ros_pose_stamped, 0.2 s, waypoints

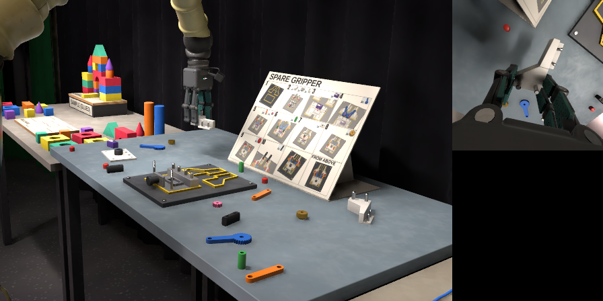R 811 87 126, 1 0 -100, -98 -17 -1, 48. Base. Camera -122 -1125 408, 63 73 -25, 76 -65 2
pose: {position: {x: 0.8107, y: 0.0874, z: 0.1260}, orientation: {x: -0.766, y: 0.643, z: -0.004, w: 0.002}}
gripper: {position: 0.0483}
base: {forward: 0.0000, left: 0.0000, turn_left: 0.000}

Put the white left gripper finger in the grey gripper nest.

pose: {position: {x: 0.7414, y: 0.0100, z: 0.1257}, orientation: {x: -0.914, y: 0.406, z: -0.003, w: -0.002}}
gripper: {position: 0.0385}
base: {forward: 0.0000, left: 0.0000, turn_left: -0.001}
